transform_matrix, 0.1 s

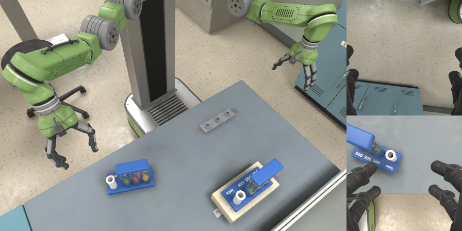R 450 -584 206, 45 -1 -89, -2 -100 0, 69, tips 19 -43 147, 18 43 147, -18 43 147, -18 -42 146. L 574 239 97, 3 -2 -100, -100 -7 -3, 126, tips 18 74 147, 18 -74 147, -18 -74 147, -18 74 147. Camera 863 -557 867, -45 33 -83, 59 81 0
right matrix: 0.891 -0.019 0.454 0.450 -0.019 -1.000 -0.006 -0.584 0.454 -0.003 -0.891 0.206; gripper: 0.069; thumb: 0.019 -0.043 0.147; index: 0.018 0.043 0.147; middle: -0.018 0.043 0.147; ring: -0.018 -0.042 0.146
left matrix: 0.065 -0.997 0.029 0.574 -0.998 -0.066 -0.023 0.239 0.025 -0.028 -0.999 0.097; gripper: 0.126; thumb: 0.018 0.074 0.147; index: 0.018 -0.074 0.147; middle: -0.018 -0.074 0.147; ring: -0.018 0.074 0.147

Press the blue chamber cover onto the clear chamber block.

right matrix: 0.891 -0.018 0.453 0.450 -0.017 -1.000 -0.006 -0.583 0.453 -0.002 -0.891 0.206; thumb: 0.019 -0.042 0.147; ring: -0.018 -0.042 0.147
left matrix: 0.065 -0.997 0.029 0.573 -0.998 -0.066 -0.025 0.239 0.026 -0.028 -0.999 0.097
